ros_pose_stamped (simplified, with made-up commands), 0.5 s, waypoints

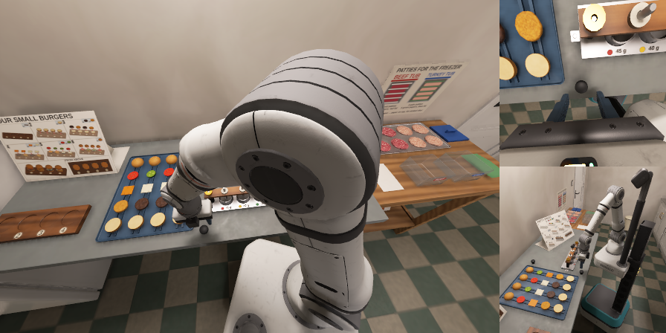R 161 393 94, 1 0 -100, 38 -93 0, 52. Base. Head 15 52. Camera -3 169 684, 60 16 -78, 25 -97 0
pose: {position: {x: 0.1608, y: 0.3930, z: 0.0937}, orientation: {x: -0.981, y: -0.192, z: -0.003, w: 0.000}}
gripper: {position: 0.0523}
base: {forward: 0.0000, left: 0.0000, turn_left: 0.000}
head: {pan: 0.253, tilt: 0.899}

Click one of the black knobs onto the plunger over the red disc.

pose: {position: {x: 0.1537, y: 0.3946, z: 0.0730}, orientation: {x: -0.981, y: -0.192, z: -0.001, w: 0.003}}
